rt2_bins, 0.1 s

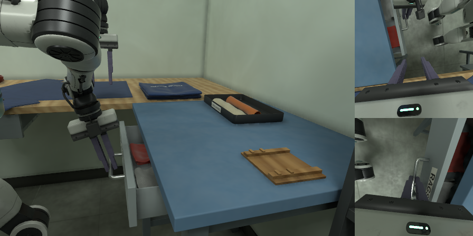R 415 -76 721, 26 -4 -97, 96 -10 26, 12. L 425 158 942, -2 -11 -99, -99 13 0, 51. Base. Camera 355 -735 1087, 37 88 -31, 93 -38 3

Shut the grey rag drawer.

0 134 127 128 127 126 128 255 128 128 128 128 128 128 154 128 128 128
